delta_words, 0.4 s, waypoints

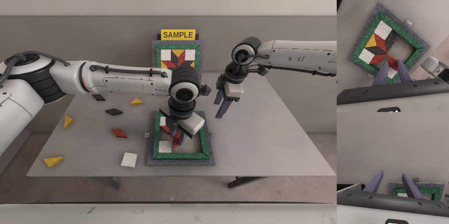R 220 441 356, 0 100 0, -13 0 -99, 69. L 34 439 214, 0 100 0, 71 0 -71, 32. Base. Head 0 53. Camera 496, 0 79 61, 100 0 0

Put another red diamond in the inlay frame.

R right 0 L left 3 down 6 near 3 tipaway 0 close 10 B500500500 E500499
